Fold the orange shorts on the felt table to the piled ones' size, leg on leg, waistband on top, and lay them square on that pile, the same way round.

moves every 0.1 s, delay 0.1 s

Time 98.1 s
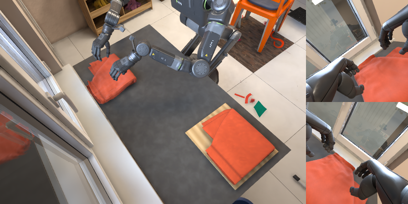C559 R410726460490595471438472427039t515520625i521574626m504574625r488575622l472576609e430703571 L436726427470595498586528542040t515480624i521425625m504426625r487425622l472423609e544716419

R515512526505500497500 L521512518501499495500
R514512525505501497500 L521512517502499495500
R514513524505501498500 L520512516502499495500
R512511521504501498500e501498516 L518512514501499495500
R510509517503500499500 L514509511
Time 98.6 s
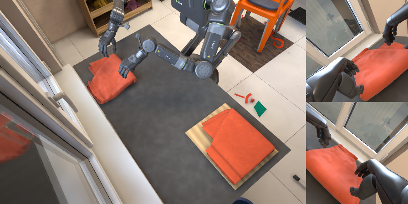C559 R417733473493598479436480426039t515520625i521574626m504574625r488575622l472576609e432703580 L446733435478597499587520545040t515480624i521425625m504426625r487425622l472423609e548720421

R507506512502500499500 L510506508501500498500
R504503507 L506503504501500498500
hold
L501499501
hold
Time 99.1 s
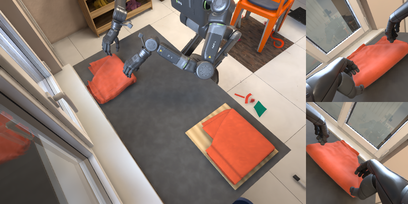C559 R419735477495598481435482426039t515520625i521574626m504574625r488575622l472576609e432703583 L450735437481598500588517545040t515480624i521425625m504426625r487425622l472423609e549721421

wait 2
R501500500 L501500500
R501502500 L501502500
R502504500 L500504499e502499499
R502505500 L500505499500500501500e502500499
R502506501 L500506499e503501500
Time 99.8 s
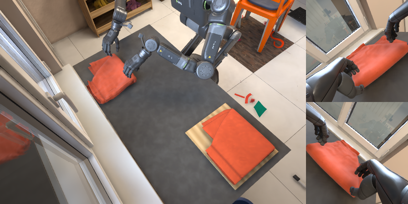C559 R419736477495598481435482426039t515520625i521574626m504574625r488575622l472576609e432703583 L450737437481598500588517545040t515480624i521425625m504426625r487425622l472423609e550721421

R501508501500499500500 L501507500500499501500
R501507501 L501507499
R501507501 L501507500
R501507501 L500508500
R501508500 L500507500499499500500
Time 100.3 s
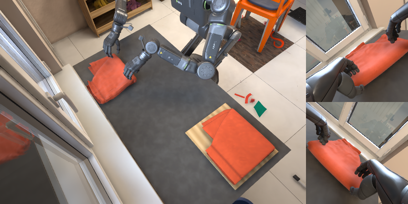C559 R420740477495598481436482425039t515520625i521574626m504574625r488575622l472576609e433705584 L450740437480598500587518546040t515480624i521425625m504426625r487425622l472423609e552723422

R501508500500499500500 L500507500
R502507500 L500507499
R501507501 L500508499500500501500
R502507501 L501508499
R502508501499499501500 L501508500500499501500
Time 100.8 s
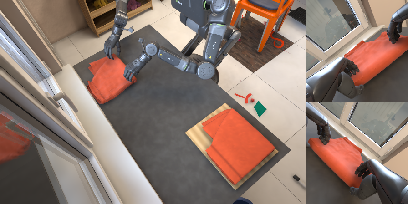C559 R420745477495598481437482425039t515520625i521574626m504574625r488575622l472576609e434707584 L449745437480598499587519546040t515480624i521425625m504426625r487425622l472423609e553724423

R502507500 L500507500
R501507501 L500507500
R501506500 L501506499
R501505500 L501505499r500500499
R501503500 L501503499
